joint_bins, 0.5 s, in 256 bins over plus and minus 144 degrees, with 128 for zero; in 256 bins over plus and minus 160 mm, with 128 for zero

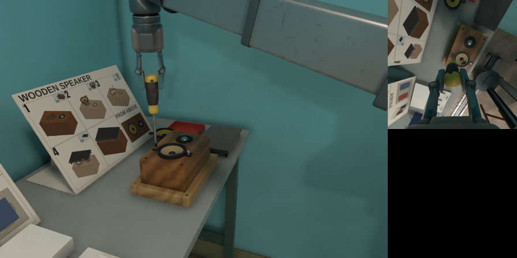R joints 23 103 182 182 -3 -99 42, 798 -328 289, 4 -7 -100, -91 -42 0, 32. Torso joints 620. Base. Camera 438 286 466, 34 -85 -40, -93 -37 -1

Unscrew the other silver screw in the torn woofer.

129 128 128 128 132 128 74 62 128 128 128 128
